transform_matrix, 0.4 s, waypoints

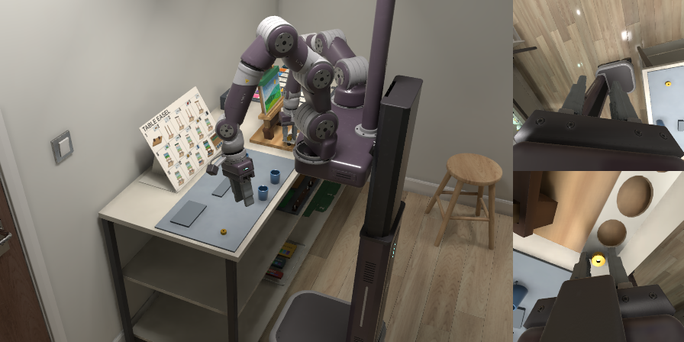R 381 -457 858, 1 1 -100, -77 -63 -1, 31. L 192 410 1160, -25 9 -96, 84 -47 -27, 40. Base. Camera -362 1557 2112, 34 -76 -56, -91 -41 0
right matrix: 0.633 -0.774 0.010 0.381 -0.774 -0.633 0.005 -0.457 0.002 -0.011 -1.000 0.858; gripper: 0.031
left matrix: 0.482 0.839 -0.254 0.192 0.875 -0.475 0.092 0.410 -0.043 -0.266 -0.963 1.160; gripper: 0.040
base: 0.000 0.000 0.000

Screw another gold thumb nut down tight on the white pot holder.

right matrix: 0.999 -0.034 0.007 0.381 -0.034 -0.999 -0.004 -0.457 0.007 0.004 -1.000 0.858
left matrix: 0.482 0.839 -0.253 0.192 0.875 -0.475 0.092 0.410 -0.043 -0.266 -0.963 1.160
